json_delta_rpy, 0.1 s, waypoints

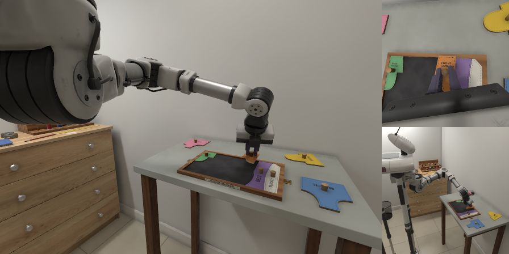R 767 -109 61, 50 20 -84, 38 -92 0, 16. Base. Camera 168 -293 282, 77 60 -21, 61 -79 -1

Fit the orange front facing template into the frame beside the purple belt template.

{"arm": {"position": {"x": -0.2, "y": 0.4, "z": -16.2}, "rotation": {"roll": 0.1, "pitch": 0.1, "yaw": -0.7}, "grip": 0.00}, "base": {"forward": 0.5, "left": 0.1, "turn_left": 0.0}}
